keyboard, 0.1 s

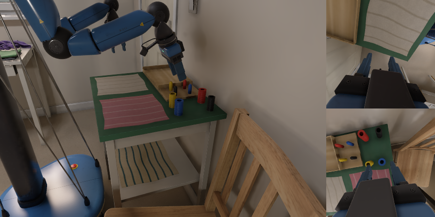R 62 277 776, 35 93 12, 33 0 -94, 54. L -240 291 1202, 8 100 3, -89 8 -44, 50. Base. Camera 1251, 1 48 88, 100 -1 0

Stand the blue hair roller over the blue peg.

L> a5 f2 s2 e3
